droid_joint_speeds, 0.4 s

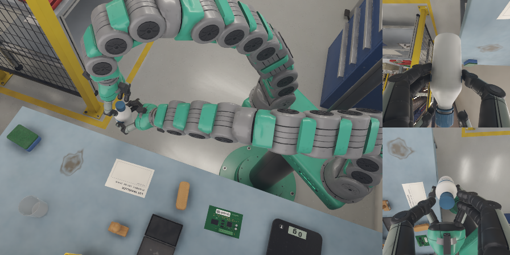R joints 20 12 -2 9 2 35 127, 641 -400 211, -2 -2 -100, -81 -58 3, 40, tips 0 -29 146, 12 28 146, -12 28 147. L joints -72 11 26 16 -29 6 -107, 636 -396 136, 43 -69 -58, 85 53 0, 50, tips 0 35 145, 12 -32 146, -12 -32 146. Camera 737 59 943, -29 -33 -90, -81 58 6

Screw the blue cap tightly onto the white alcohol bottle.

[0.00, 0.00, 0.00, 0.00, 0.00, 0.00, 0.00, 0.74, 0.000, 0.014, -0.002, 0.000, -0.011, 0.000, 0.000, -0.009, -0.002, 0.00, 0.00, 0.00, 0.00, 0.00, 0.00, 0.00, 0.73, 0.000, 0.000, 0.000, 0.000, 0.000, 0.000, 0.000, 0.000, 0.000]
